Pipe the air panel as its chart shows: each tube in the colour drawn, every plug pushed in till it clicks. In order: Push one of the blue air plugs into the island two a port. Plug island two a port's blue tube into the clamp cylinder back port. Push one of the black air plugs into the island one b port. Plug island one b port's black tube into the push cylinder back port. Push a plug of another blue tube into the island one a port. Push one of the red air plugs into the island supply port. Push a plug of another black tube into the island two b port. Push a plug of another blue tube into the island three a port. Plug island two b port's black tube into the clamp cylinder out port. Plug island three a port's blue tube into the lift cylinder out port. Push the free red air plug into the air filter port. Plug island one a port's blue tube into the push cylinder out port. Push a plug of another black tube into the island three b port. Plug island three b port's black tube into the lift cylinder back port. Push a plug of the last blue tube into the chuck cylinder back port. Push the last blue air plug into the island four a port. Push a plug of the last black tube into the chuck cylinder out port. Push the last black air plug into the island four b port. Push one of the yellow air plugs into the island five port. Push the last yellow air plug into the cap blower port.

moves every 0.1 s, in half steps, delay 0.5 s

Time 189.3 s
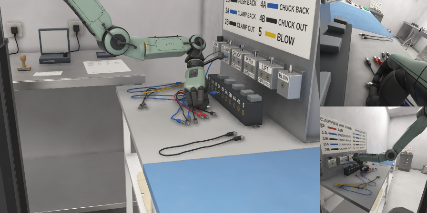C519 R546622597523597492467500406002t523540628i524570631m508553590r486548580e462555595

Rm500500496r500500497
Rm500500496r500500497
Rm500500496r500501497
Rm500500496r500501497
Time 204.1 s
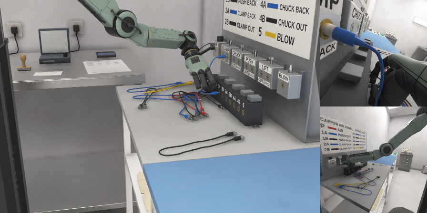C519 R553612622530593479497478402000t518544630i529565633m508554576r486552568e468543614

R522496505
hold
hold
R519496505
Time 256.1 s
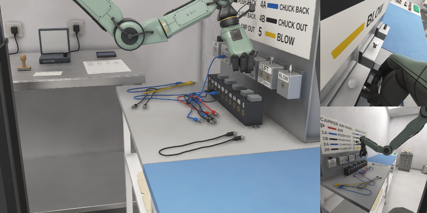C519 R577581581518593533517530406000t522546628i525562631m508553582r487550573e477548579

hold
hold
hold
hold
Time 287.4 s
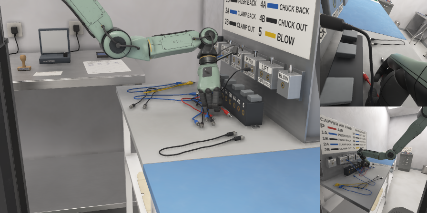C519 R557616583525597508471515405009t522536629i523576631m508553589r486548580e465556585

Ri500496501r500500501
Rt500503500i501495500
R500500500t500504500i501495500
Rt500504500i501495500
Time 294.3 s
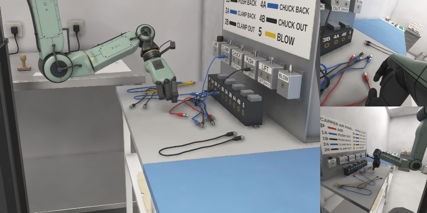C519 R513610584519598505528500404010t522536629i523577630m508552589r487548580e415573571

R528494611511520488500
R526498615513520484500
R525500614513520484500
R527500610512518490500
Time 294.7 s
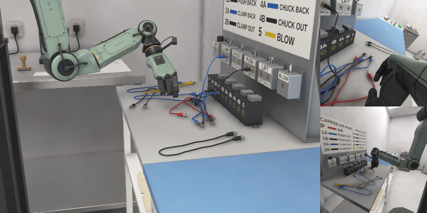C519 R515606593520598506523501403010t522536629i523577630m508552589r487548580e420573575

R530502601507514497500
R531506586501510502500
R528514557496504508500
R521516529492500512500
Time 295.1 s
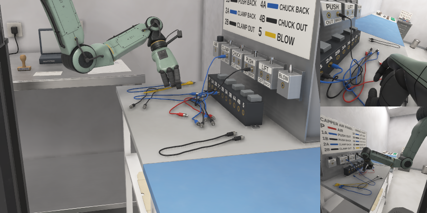C519 R522605618531595508508506400010t522536629i523577630m508552589r487548580e432569587

R512510511
R504502502500500503500
hold
hold
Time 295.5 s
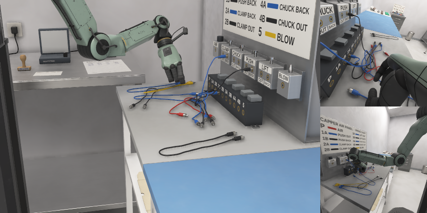C519 R528606639534594507498508400010t522536629i523577630m508552589r487548580e444561603

R512512498498498501500
R524526498498498504500
R534534498497498505500
R537538498495496507500
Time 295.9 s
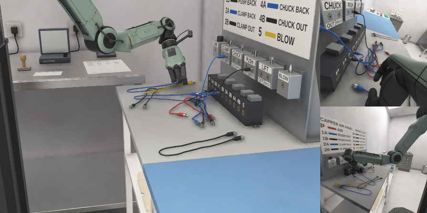C519 R530608641529596503497504400010t522536629i523577630m508552589r487548580e449557609

R528536500
R517530499497498503500
R507524499
R502520499
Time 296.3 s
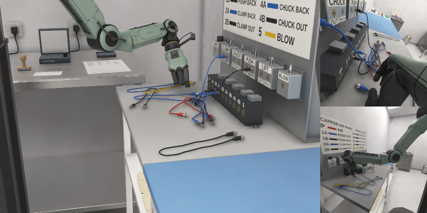C519 R533612641527596502498503400010t522536629i523577630m508552589r487548580e452555610

hold
R500502500
hold
hold
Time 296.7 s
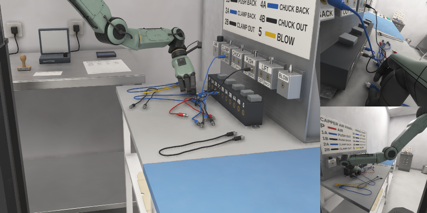C519 R539620641524597500500500400010t522536629i523577630m508552589r487548580e458549614

hold
R500502500
Ri500499500
Rt500504500i500495500
hold
Ri500495500
Ri501495500
Ri501495500
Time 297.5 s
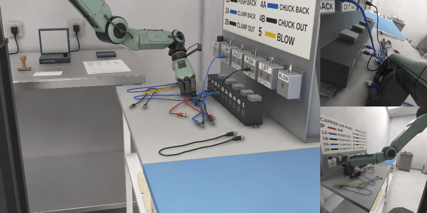C519 R539622641524597500500500400009t522536628i523577630m508552589r487548580e459548614

R500502500t500501500i501495500
Rt500499501i499500500
Rt500501500i500499499m500500499r500500499
Rt500503499i500497498m500500497r500500497
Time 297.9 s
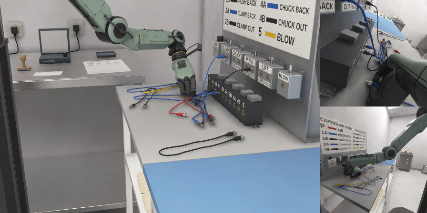C519 R539622641524597500500500400003t522540628i524572630m508552589r487548580e459548615

Rt501505498i501494497m500500496r500500496
Rm500500496r500500496
Rt501506498i501494497m500500496r500500496
Ri501494498m500500496r500500497
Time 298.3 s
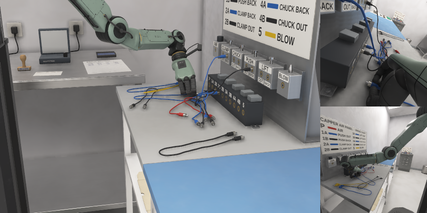C519 R539622641524597500500500400001t522540628i524569631m508552590r487548580e459548615

Rm500500496r500500497
R500498500t500508498i501493497m500500496r500501497
R496484498t502514494i503487493m500500496r500501497
R492466496t502515493i503486492r500501497
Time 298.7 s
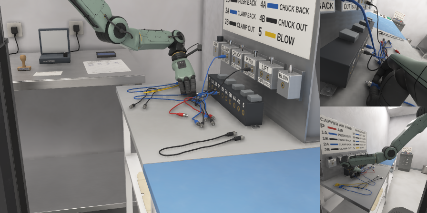C519 R539622641524597500500500400000t522541627i525568630m508552585r487548576e459548615

R480454491t502510495i501490494m500501497r500501497
R463450483497498497500t502512494i498489493
R452450475495496491500t503515492i501486491m500501498r500502498
R449456469492494486500t503517491i503484490
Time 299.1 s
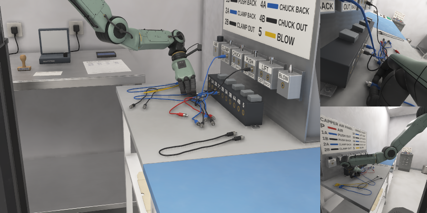C519 R539621641524597500500500400000t522542628i525567630m508552580r487549572e459548615

R472474469478490492500t504519490i504483489
R503494475465486498500t504521488i504481487
R537512486469488499500
R562524494482494499500
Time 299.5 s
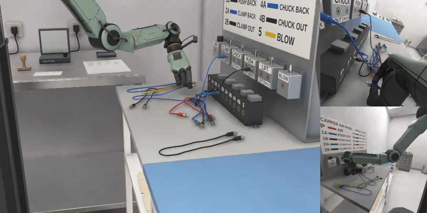C519 R533611638526597499501499400000t522542628i525567630m508553577r487550568e453554610

R569526496492498499500i504481487
R563522498
R550518501
R538514505
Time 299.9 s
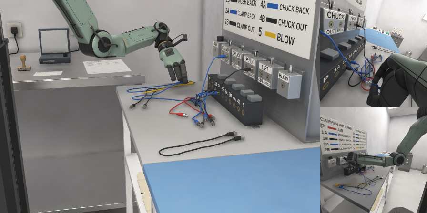C519 R530607631532594485510481402000t522543628i525567630m508554576r487551567e445560606

R522508505t503522488i504479487
hold
R500500500500500500500t503521488i504480487
Rt503517491i504483490m500501499r500501499
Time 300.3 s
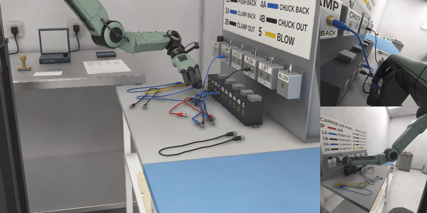C519 R544612630532593480511475404000t522543628i525567630m508554576r487551567e455552612

Rt502513494i502486493m500501498r500501498
Rt502511495i502489494r500501499
Rm501500500
Ri496491495m500500501r500500501
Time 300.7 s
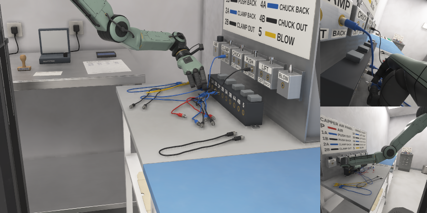C519 R548614631532593480511475404000t522543628i525566631m508554576r487551567e460547615

R502498499503502503500
R503496500508504509500
R507496502510506512500
R507496502511506514500
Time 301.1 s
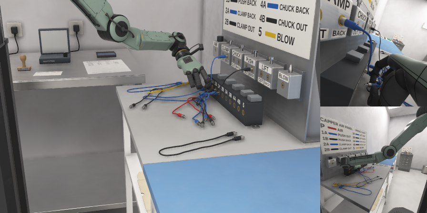C519 R548614631532592480511475404000t520542629i528565631m508555574r486552566e461547615

R504496502508504509500
hold
hold
hold
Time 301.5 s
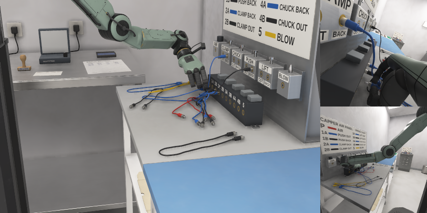C519 R548613631528594483510479403000t521542629i526566631m508555575r486552567e462546615

hold
hold
hold
R502500499502504496500
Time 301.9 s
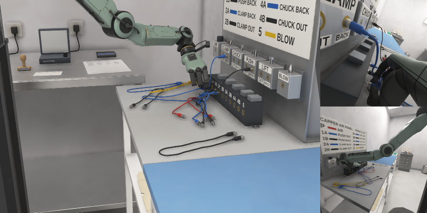C519 R549613632522596486509484402000t521542629i526566631m508555575r486552567e465544615

R504502499502510490500
R506502501503510487500
R507500502502508490500
R508500501501504494500
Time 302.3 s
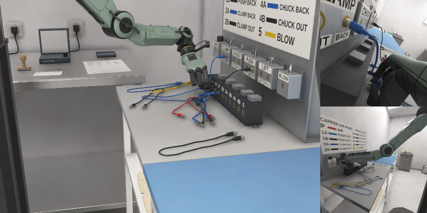C519 R549613632522596486509484402000t521542629i526566631m508555575r486552567e465544615

R510498502
R508498501t502513494i501487493
R508496501t503515492i502485491
Rt504518491i503483490
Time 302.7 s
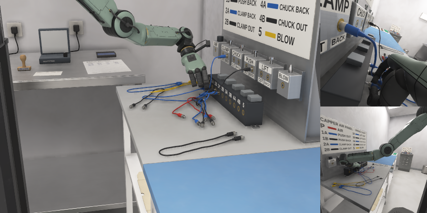C519 R550613632528595486502485401000t521542629i526566631m508555575r486552567e465543616

R504498499t505520489i504481488
Rt505522488i504480486
Rt506524486i505478484
hold
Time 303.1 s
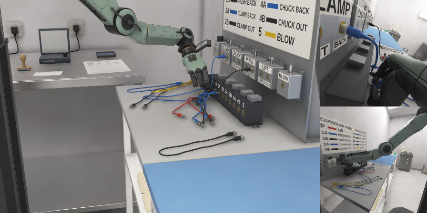C519 R551613632530594486500485401000t520542629i525566631m508555575r486552567e467541617

hold
R504498499
R506498501
R507496499
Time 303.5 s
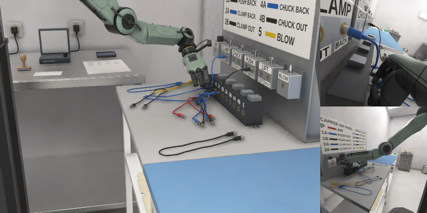C519 R551613632530594486500485401000t520543629i525566631m508555575r486552567e467541617

R511496501
R516496500
R517496502
R520496502
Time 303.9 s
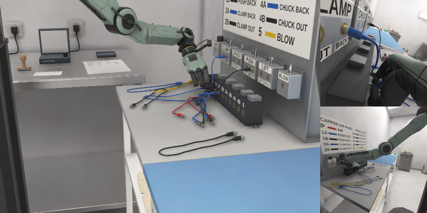C519 R552613632530594486500485401000t520543629i525566631m508555575r486552567e467541617

R521496504
R520496502
R522496502
R522498502
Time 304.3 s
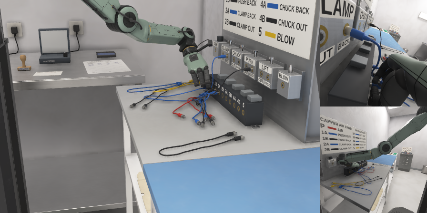C519 R552613632529595486500485401000t519543629i525566631m508555575r486552567e469539618

R522498502
hold
hold
hold
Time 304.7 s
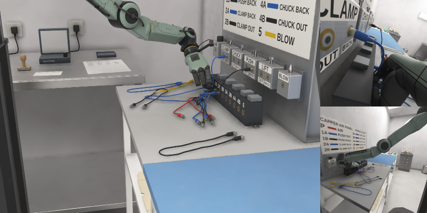C519 R554612633529595486500485401000t518543628i525566631m508555575r486552567e471536620

R511498501
R504498499t508523487i505478485m500499501r500499501
R502498499t507516491i503485489m500499504r500498503
Rt506504497i501498496m500497509r500498506
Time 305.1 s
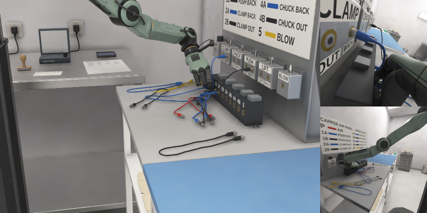C519 R554612633529594486500485401000t517544628i525566631m508555575r486552567e472534621

Rt505495500i499508499m500501509r500496509
Rt504494501i498510500m500499509r500497508
Rt503494501i498510501m500500507r500499507
Rt501495501i498507501m500499504
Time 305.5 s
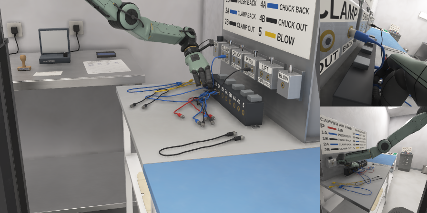C519 R554612633530594486500485401000t517543628i525566631m508554576r487552567e470537619

hold
hold
hold
R495486497t501497500i499501500
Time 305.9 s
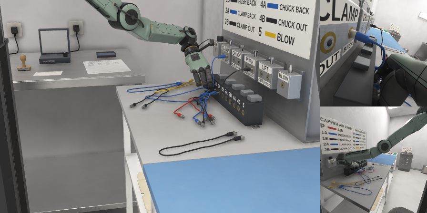C519 R554612633530594486500485401005t522539628i524574630m508553587r487548577e470537619

R485472494500502500500
R468474489502502499500i500499500
R457482485503502497500t500501500
R452488482503502497500i500498500
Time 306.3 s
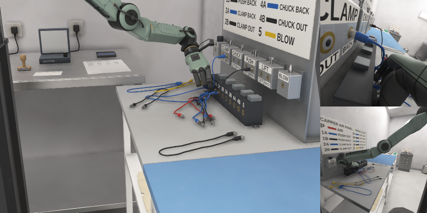C519 R554612633530594486500485401010t522536629i523578631m508552589r487548580e470537619

R450490479505502496500t499502500
R443496474507504492500
R438498471508506491500
R437496463511506491500
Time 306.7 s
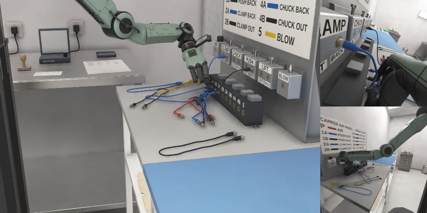C519 R550607631530594487500487401013t523534629i523579631m508552589r487548580e465544615

R440498451514510489500
R443500438518514488500
R446500420522518485500
R451500401523524484500
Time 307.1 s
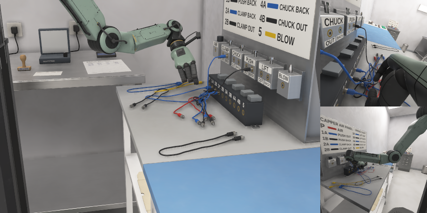C519 R538605626534593491497492400010t522535629i523577631m508552589r487548580e453556606

R453500394521526488500
R453500394517526492500
R458502406509520495500
R463504422504514502500
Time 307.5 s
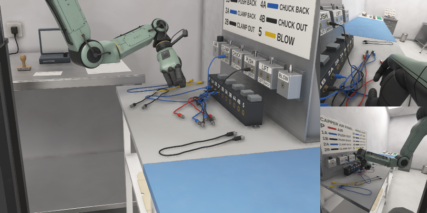C519 R526604615543591500488506401010t522535629i523577631m508552589r487548580e438566593

R475510446498510507500
R491518469495506509500
R502516486495502507500
hold
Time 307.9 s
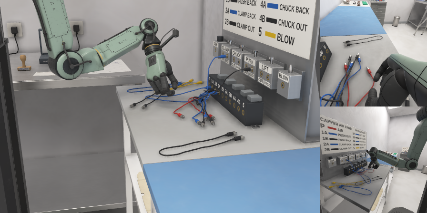C519 R515604592551586505472522407010t522535629i523577631m508552589r487548580e423572577

R500500500498500501500
hold
hold
R504498499508512494500
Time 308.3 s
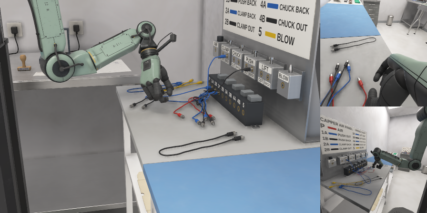C519 R511607581547588502465521408010t522535629i523577631m508552589r487548580e417573572

R510498497520526487500
R513498494528538480500
R515496493529546479500
R513498494523542484500
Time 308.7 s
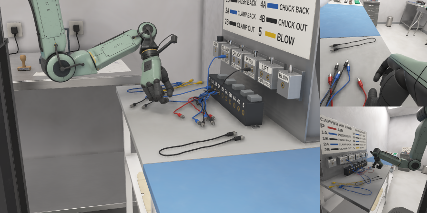C519 R511607581546589501465519408010t522535629i523577631m508552589r487548580e417573573

R513504497514534489500
R507504499508522494500
R503500500
hold
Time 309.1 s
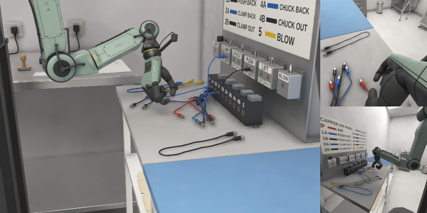C519 R514606580557582503449538422010t522535629i523577631m508552589r487548580e418573572

hold
R500498500500500500500
R500490500e500488500
R500474500e500472500
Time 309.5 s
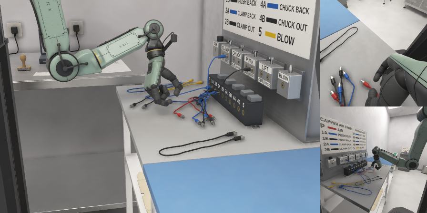C519 R516607579563578498437549440010t522535629i523577631m508552589r487548580e421573573

R500458500e500462500
R500448500e503460500
R500452500e503460500
R500460500e500460500
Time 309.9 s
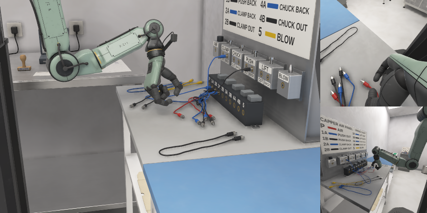C519 R516606579563578498437549440010t522535629i523577631m508552589r487548580e421573573

R500464500e499460498
R500460500e500460500
R500462500e499460498
R500468500e496460498
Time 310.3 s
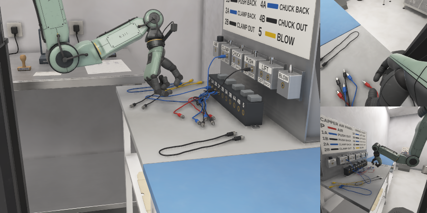C519 R516596580563578498437549440010t522535629i523577631m508552589r487548580e421565573

R499484498e496470498
R500496500
hold
hold
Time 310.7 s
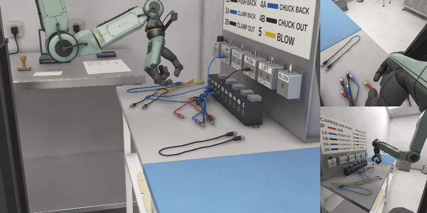C519 R516587580563578498437549440010t522535629i523577631m508552589r487548580e421556573

R500498500
hold
R497518503499500506500
R495550507496500514500
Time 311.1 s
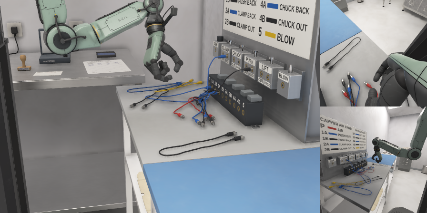C519 R516585579563578498437549440010t522535629i523577631m508552589r487548580e421550573

R496572511493500523500
R497582513491500530500
R501574507491500528500
R504558499494500521500
R502534496497500513500
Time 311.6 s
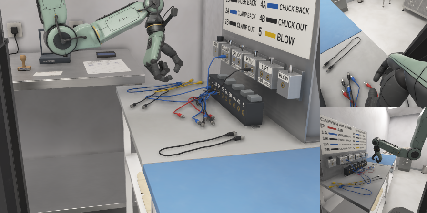C519 R516586580561579498436548440010t522535629i523577631m508552589r487548580e421550573

R500512497
hold
hold
R509512492496500508500
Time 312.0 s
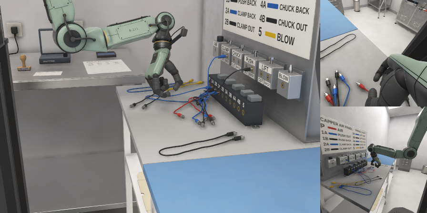C519 R515603581545589492429531437010t522535629i523577631m508552589r487548580e429549577

R520524484492502519500
R525528480492502525500
R526530479493502526500
R523532481492502522500
